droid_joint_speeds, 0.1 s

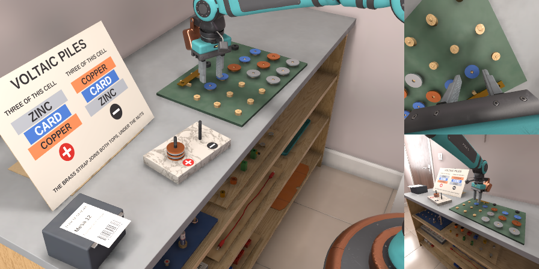R joints -13 13 97 0 70 21, 754 160 55, 0 0 -100, 14 99 0, 49. Camera -182 1039 775, 60 -54 -59, -67 -75 1

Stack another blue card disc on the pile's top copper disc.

[-0.01, 0.01, 0.03, 0.00, -0.05, 0.01, 0.56]
